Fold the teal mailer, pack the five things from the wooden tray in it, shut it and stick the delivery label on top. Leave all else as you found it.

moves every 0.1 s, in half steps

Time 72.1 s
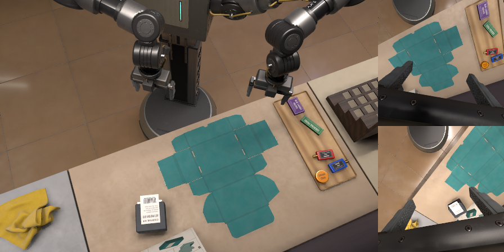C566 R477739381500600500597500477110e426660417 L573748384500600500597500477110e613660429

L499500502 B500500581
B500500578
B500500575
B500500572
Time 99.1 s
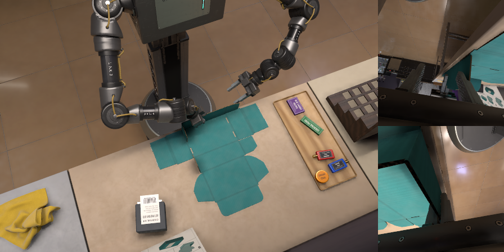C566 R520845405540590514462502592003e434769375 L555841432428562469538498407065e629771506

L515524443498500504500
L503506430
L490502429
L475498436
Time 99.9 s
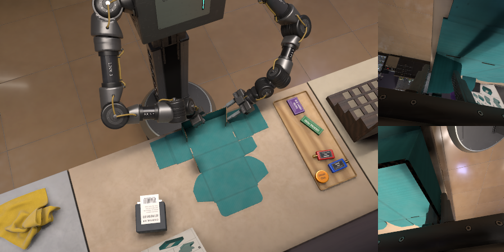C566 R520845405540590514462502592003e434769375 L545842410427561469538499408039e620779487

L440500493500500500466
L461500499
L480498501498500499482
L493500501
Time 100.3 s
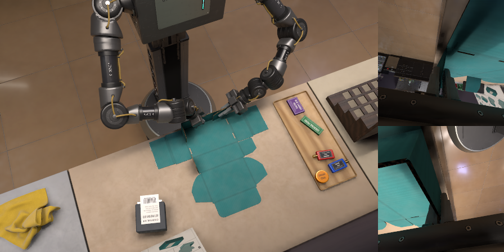C566 R519845404540591514463502593003e434769375 L538843411427561469538498408008e616782485

L494498500500500500507
L496498498
L500498496500500500519
L509502495500500500500
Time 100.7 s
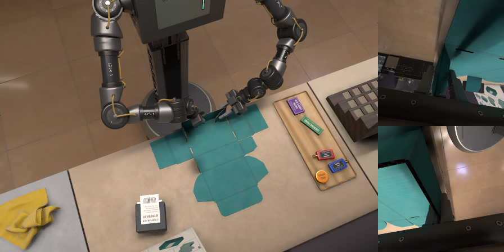C566 R520845405540590514462502592003e434769375 L538842410427561469538498408029e616782484

L518498499500500500508
L539486510e528476511
L561474521500500500507
L574468526500502500500
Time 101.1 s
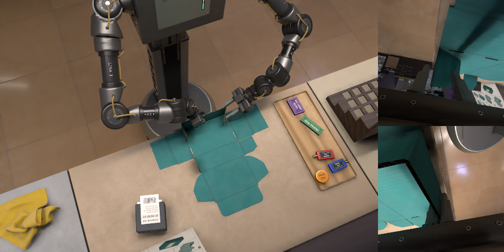C566 R520845404540590514462502592003e434769375 L547839412427561469538498408044e621778487

L572468521493510495492
R499498502501500498500 L560474501480530485500
R498496499503500497500 L547478480467550476485
R498496499504500495500 L543480470462560471500
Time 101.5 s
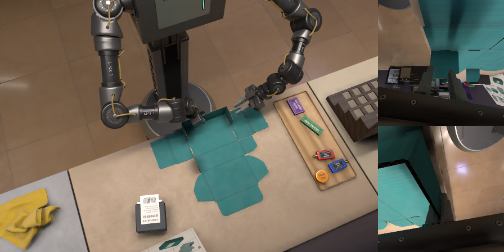C566 R520844405541590515462502592003e434769375 L558834412428565475515480403029e627769486

R499496497504500495500 L541480467461562469493
R498496499502500494500 L543482468461562469500
R499494502502500494500 L545482469458560470493
R499494502503500493500 L547486465458558472500
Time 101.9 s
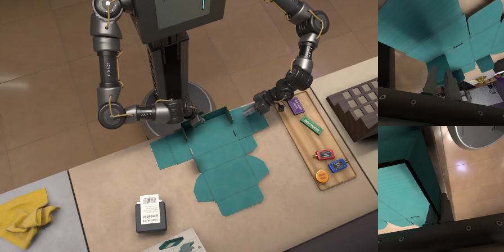C566 R520844404544589516462502592003e431769375 L568830406435574485469456416015e629760474

R499492502 L547494459455558473495
R498494499504500495500 L548510446451556478500
R498494499505502493500e484496498 L551526434446554484500
R498494499505502493500 L551534428442552489500
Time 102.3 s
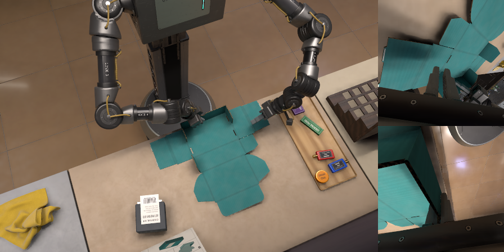C566 R519842404547587517462502592003e429769375 L577833395439577482436439453010e628755465

R498494499503500493500 L554536427441552491490
R498494499503500493500 L554534427439552490500
R498494499 L544540436445546491500
R498496499504500495500 L518560456466530493500
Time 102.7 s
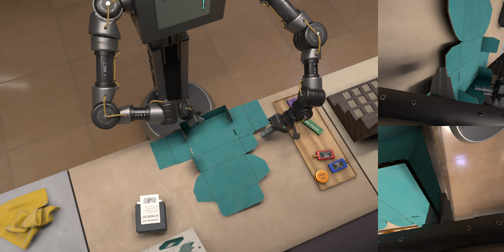C566 R519841404550585518462503593003e426769375 L587841381437573474424435501000e622755454

R500498500 L489572474484512496500
L459550479496502498500
R501500503500500500500 L446514480502500496500
R501502503499500502500 L452474485505500487500
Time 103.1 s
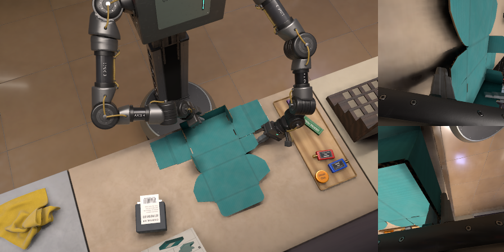C566 R519841404550585518462502593003e425769375 L580848377438574475423437505000e613760447

R501508503500500506500 L463454489505500483500
R506514502497498512500 L462448487502500494500
R507516503494498515500 L450460484498500510500
R506516502495498513500 L440478478497500514500
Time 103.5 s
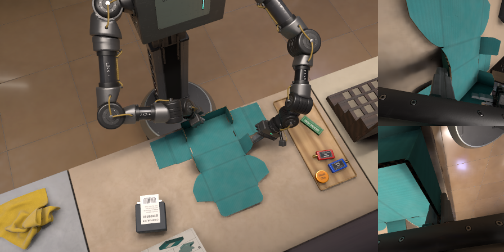C566 R520844404543589515463503593003e431769375 L572839374439575475422438505000e615756447

R502512501497498512500 L434496475495500511500
R499506502 L433510475
L436522476
L446536478
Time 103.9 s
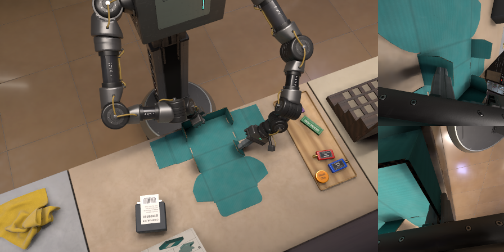C566 R520845404540590514462502593003e434769375 L559842369436573474424435506000e609760443

L459542483
L476534490
L492512499
L513478505
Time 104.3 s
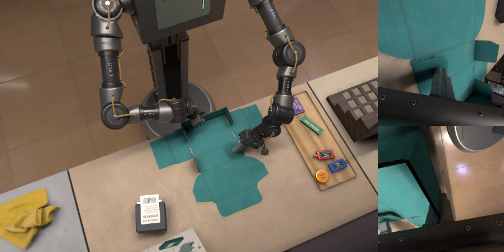C566 R520845404540590514462502593003e434769375 L555847367436573474424435506000e602763439

L533450514
L560442522
L570452529503496497514
L560462518515486489509
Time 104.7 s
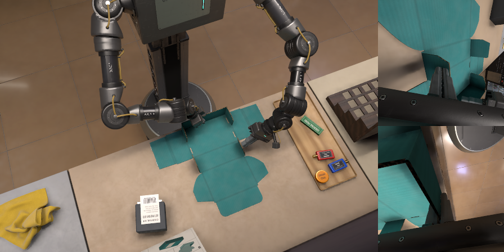C566 R520845405540590514462502592003e434769375 L566837371438574474423437503009e613758445

L537468504527474481515
L518472492537466472500
R498502499 L507480488540464465522
L498488484536472454500
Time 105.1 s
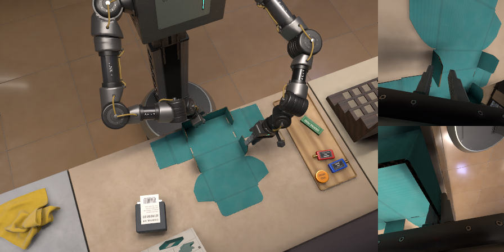C566 R520845405540590515462502592003e434769375 L570832370460590482415456471031e613750441

L490498483533484446515
L484502481529492439500
L484502481524498441500
L488498487513500462500
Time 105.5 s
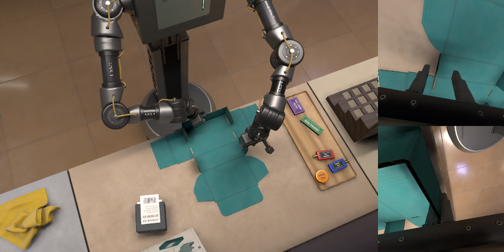C566 R520845404540590515462502592003e435769375 L567832367496600498408496462046e591742422

hold
L504500502502500496500
hold
hold
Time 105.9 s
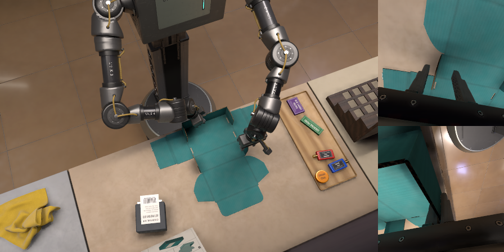C566 R520845405540590514462502592003e434769375 L568832367499600500408499462046e586741420

L496500498
hold
hold
R499502502 L498498499
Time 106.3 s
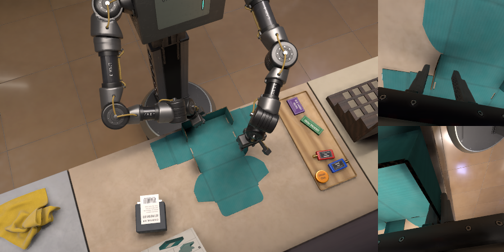C566 R520845404540590515462502592003e435769375 L567832366499600500408499462046e586741420

hold
hold
R498502499
hold
hold
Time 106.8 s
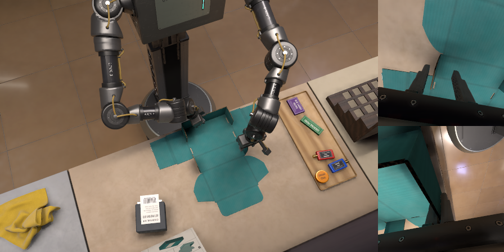C566 R520845405540591515462502592003e434769375 L567832366499600500408499462046e585741419

L500514500502500501500
L502536501504500502500
L502556501506500500500
L502562501508500501500
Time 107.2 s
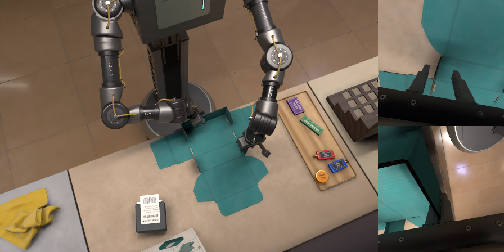C566 R520845405540591515462502592003e434769375 L567838366499600502408500462046e580744419

L500546500
hold
L503504499
L503500499500500500485
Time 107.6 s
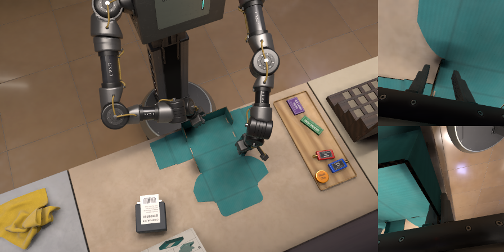C566 R520845404540590515462502592003e434769375 L567843366498600505408500462046e572748417

hold
L500500500
hold
hold
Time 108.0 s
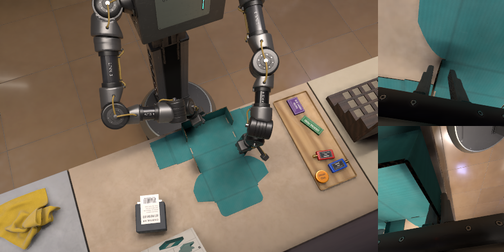C566 R520845404540591515462502592003e434769375 L567844366498600505408500462031e571748417

hold
L502500501500500500485
hold
hold
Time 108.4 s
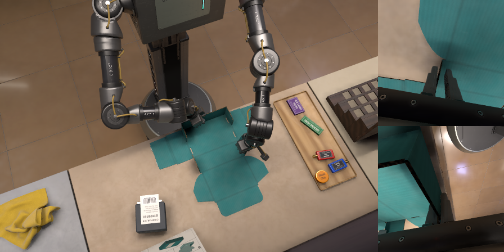C566 R520845404540591515462502592003e434769375 L567844367498600505408500462016e572748417

hold
L500500500500500500484
L502500501
hold
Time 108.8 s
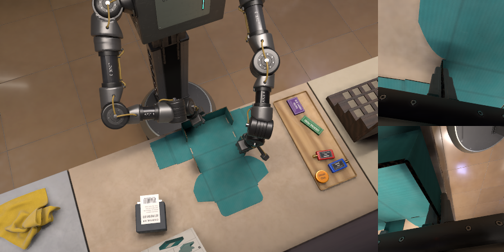C566 R520845404540591515462502592003e434769375 L567844367498600505408500462003e572748417

hold
hold
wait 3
L504500500
L506500500
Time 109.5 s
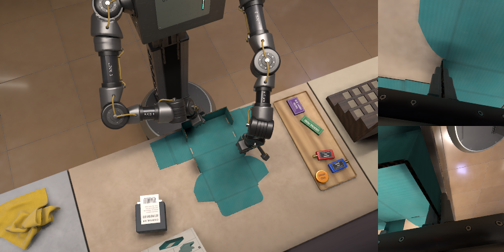C566 R520845404540590515462502592003e434769375 L568844367497600505408499462002e572748417

hold
hold
hold
L495486517
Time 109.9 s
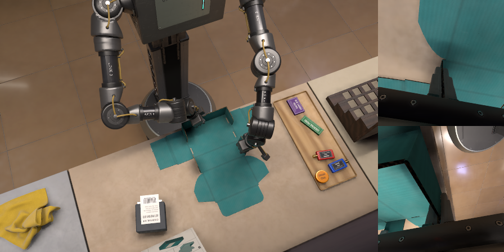C566 R520845404540590515461502592003e434769375 L568843367498600505408500462002e573748418

L488470534
L483462547
L477468556501502503500e567482521
R506502492 L474476554497504501500e560484522
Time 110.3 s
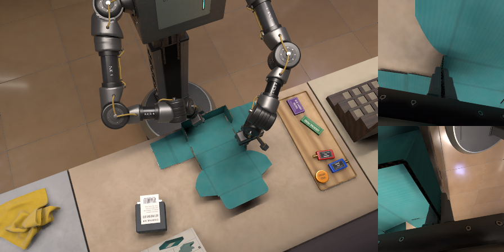C566 R519845406539590516459501591003e434768375 L566837374501600500409501460003e589746423

R506502485 L475486546488506497500e557490525
R509502478 L480494533479506494500
R513502473 L485498522471506490500
R515502469 L490504513468506489500
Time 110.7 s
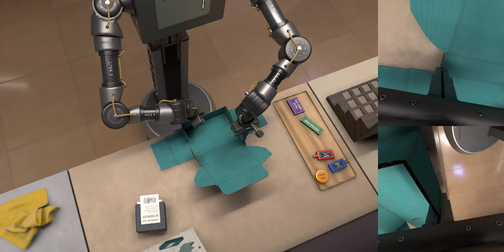C566 R519845404538591518459499591003e435768374 L564835378509597479408500461003e600745428

R515500467 L492506510468508489500e528528531
R517500464 L493506506466506488500
R517500464494508498500 L494508504464506487500
R518502462 L496514498464506487500
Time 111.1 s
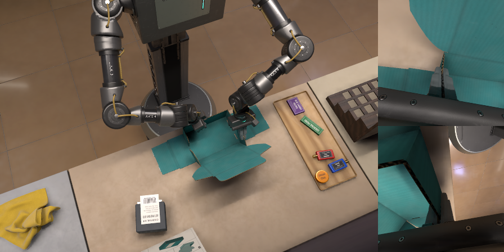C566 R521845399539590518459499591003e436767374 L564835378517587453407499463002e605750434

R518502462 L499518497465506486500
R519502465 L500520496467506486500
R515500467 L501522498469504487500
R513502473 L500524500472504489500
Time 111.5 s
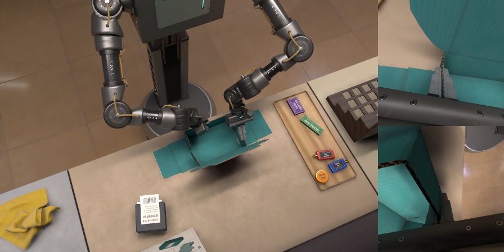C566 R524845394539591516460501592003e438766373 L564835377524569432406499465002e608753438

R512502477 L501524503477504488500
L502522501488502493500
hold
hold
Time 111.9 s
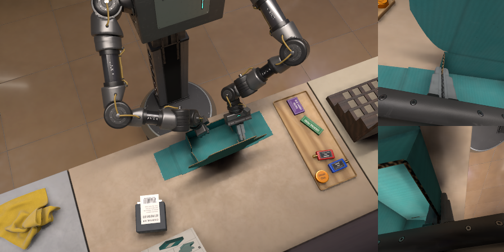C566 R524845393540590516460501592003e438765373 L564836377527560425406500466002e603748432

hold
R504502491500504500514
R505502489500504500520
hold
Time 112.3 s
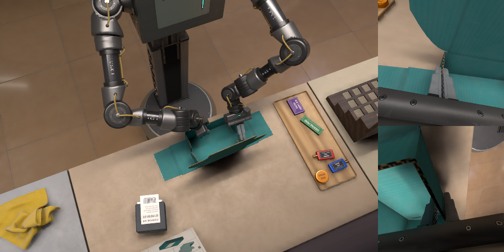C566 R524845392540590515461502592021e438765373 L564836377527560425406500466002e603748432

R504496491500502500510
R491468490
R477440486
R463424485498496499500
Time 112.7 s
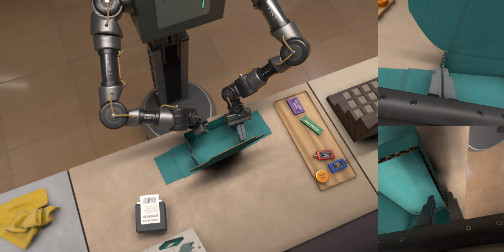C566 R522838390540590515462502592024e435762371 L564836377527561425406499466002e603748432

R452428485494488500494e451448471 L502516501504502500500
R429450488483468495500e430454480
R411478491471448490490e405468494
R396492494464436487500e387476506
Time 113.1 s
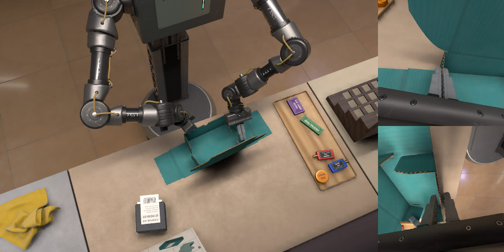C566 R507829388541590512440517579014e422754367 L564836377526561425406499466002e603748432

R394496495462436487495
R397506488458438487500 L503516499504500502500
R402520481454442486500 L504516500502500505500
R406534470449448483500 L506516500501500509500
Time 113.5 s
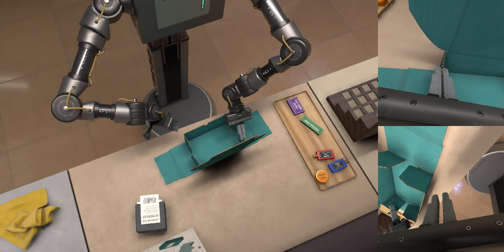C566 R486831386547588503418543539008e398751373 L565836377525561424406497466002e603747431

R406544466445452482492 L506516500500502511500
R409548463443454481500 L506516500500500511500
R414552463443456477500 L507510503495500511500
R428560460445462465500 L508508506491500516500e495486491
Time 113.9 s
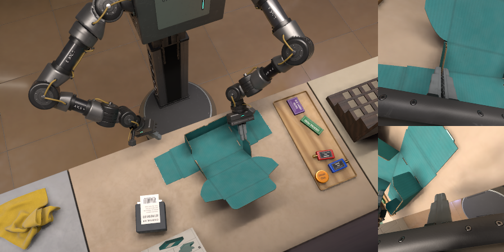C566 R469840378561578488421561494000e374753388 L566838378520562424407488466003e604744431

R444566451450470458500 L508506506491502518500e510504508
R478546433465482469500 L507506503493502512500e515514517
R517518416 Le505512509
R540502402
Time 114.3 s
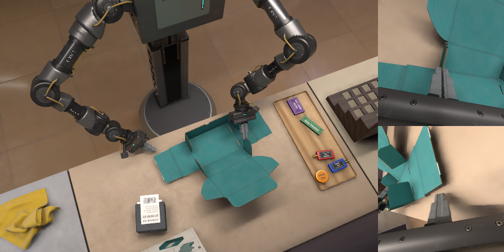C566 R466848364576563482435571473000e372758394 L567838378515561422408480467002e607745433

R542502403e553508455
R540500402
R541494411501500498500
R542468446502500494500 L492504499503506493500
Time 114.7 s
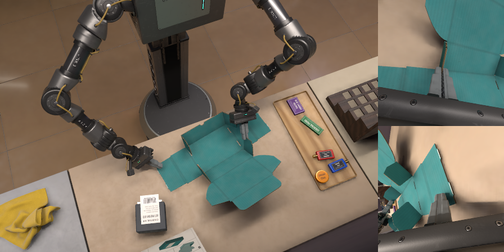C566 R474847346576562482435572473000e382760386 L567838378516560421408480466002e606746433

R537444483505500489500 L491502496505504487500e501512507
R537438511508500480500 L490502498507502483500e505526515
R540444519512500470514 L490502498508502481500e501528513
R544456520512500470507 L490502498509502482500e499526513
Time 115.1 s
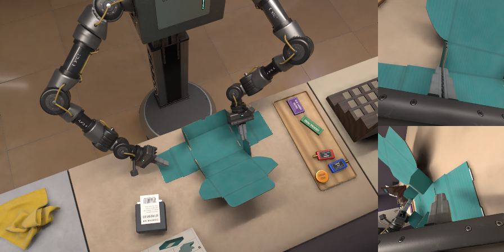C566 R482836348585551486447582478000e382759385 L565838377522561424406492466002e606749434

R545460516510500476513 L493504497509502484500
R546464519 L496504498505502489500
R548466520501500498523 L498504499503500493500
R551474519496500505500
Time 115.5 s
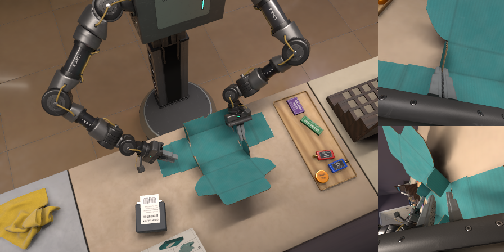C566 R491828352588546487453586481029e384759385 L565838377527561426406499466002e606752436

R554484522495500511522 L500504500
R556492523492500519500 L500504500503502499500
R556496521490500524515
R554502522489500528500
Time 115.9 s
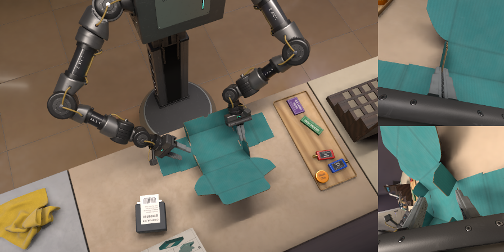C566 R502827356581556484442578476058e389760381 L565838377526562426406500466002e606753436

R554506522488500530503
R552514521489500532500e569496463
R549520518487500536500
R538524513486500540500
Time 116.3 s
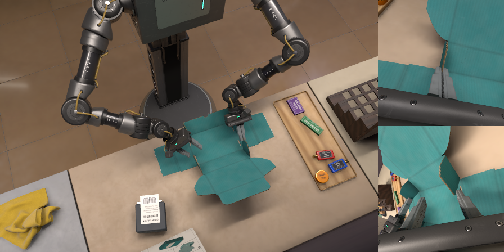C566 R512830360567571479426560470061e403759374 L565838377526562426406500466002e606753436

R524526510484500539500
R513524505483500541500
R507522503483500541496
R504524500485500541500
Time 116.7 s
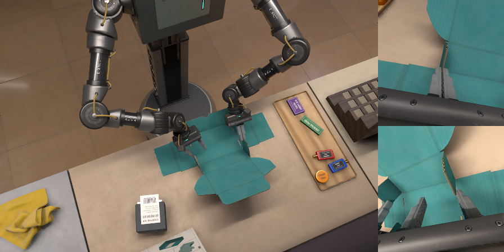C566 R514835362546584469413534464061e419758370 L565838377526562426406500466002e606753436

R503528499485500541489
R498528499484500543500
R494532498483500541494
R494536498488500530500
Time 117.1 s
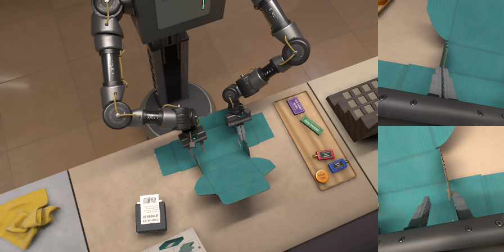C566 R514840361523589460408506461044e439758369 L565838377526562426406500466002e606753436

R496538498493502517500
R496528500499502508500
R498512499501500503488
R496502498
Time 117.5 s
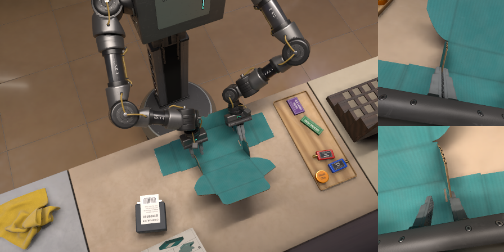C566 R513845361518589458408500461032e444760371 L565838377526562426406500466002e606753436

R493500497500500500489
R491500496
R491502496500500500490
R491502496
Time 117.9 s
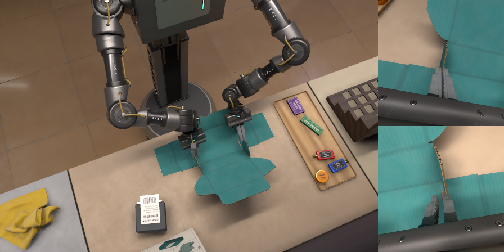C566 R511845360518589458408500461011e443760370 L565838377526562426406500466002e606753436

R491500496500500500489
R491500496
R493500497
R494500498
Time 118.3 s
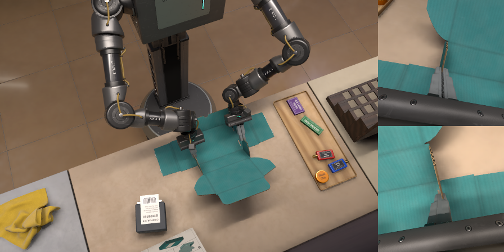C566 R510845360518589458408500462000e441760370 L565838377526562426406500466002e606753436

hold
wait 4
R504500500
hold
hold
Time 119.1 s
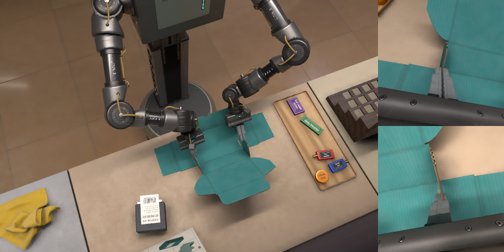C566 R510845360518589458408500461000e441760370 L565838377526562426406500466002e606753436

hold
R494468515e503484493 L502502501500500500514
R489434532501502498514 L504502500500500500522
R491410544506512490507e502456479 L503500497504500500500
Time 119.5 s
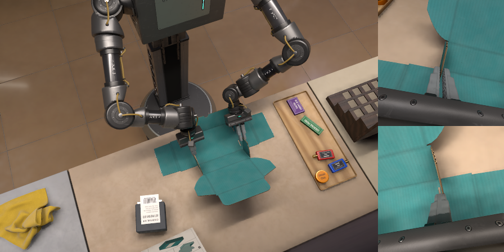C566 R509839362518589458408501462000e441757369 L565838377526561426406499466015e606753436

R495412550513526479509e509436473 L502496496510500502516
R506430554520540467500e511430474 L499492491520500508500e527536546
R513458559525548460500e506446481 L503490486528500511505
R518480561528552458504e494484493 L509488484536500513500
